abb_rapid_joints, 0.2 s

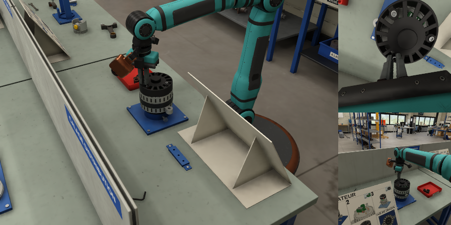R joints -11 -11 108 0 83 -45, 537 91 187, 0 0 -100, -82 57 1, 8. Base. Camera 765 1186 894, -23 -76 -61, -96 29 -1
MoveAbsJ [-10.7,-10.7,107.6,0.3,83.2,-44.7], vmax, fine, tool0;
g_MoveTo 8.3;
Set_base [0.0,0.0,0.0];

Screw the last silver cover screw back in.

MoveAbsJ [-11.0,-10.8,107.7,-0.4,83.1,-10.9], vmax, fine, tool0;
g_MoveTo 0.0;
Set_base [0.0,-0.1,0.0];
